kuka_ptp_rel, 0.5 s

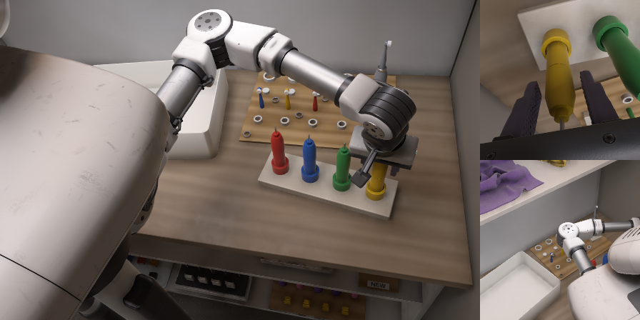R joints -4 96 90 115 99 92 69, 564 -363 123, 27 -1 -96, 0 100 -1, 44. Torso joints 632. Base. Camera 52 -391 800, 51 36 -78, 40 -90 -16

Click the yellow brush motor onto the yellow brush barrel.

PTP_REL {A1 -1.30, A2 -3.85, A3 -2.95, A4 -7.26, A5 -10.34, A6 -0.05, A7 8.39}
